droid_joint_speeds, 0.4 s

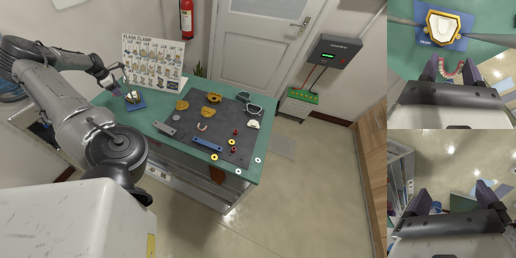R joints 99 62 -89 109 97 -98 47, 479 -336 299, 0 0 -100, 0 -100 0, 94. L joints 72 138 -122 68 144 -52 -79, -159 802 129, 29 8 -95, 29 -96 1, 52. Torso joints 414. Base. Head 83 53. Camera 169 74 676, 7 60 -80, 99 -12 0

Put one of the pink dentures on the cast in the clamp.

[0.00, 0.00, 0.00, 0.00, 0.00, 0.00, 0.00, 0.00, 0.39, -0.34, -0.04, -0.39, -0.29, -0.10, 0.22, 0.51, 0.002, 0.000, 0.000, 0.000, 0.00, 0.00]
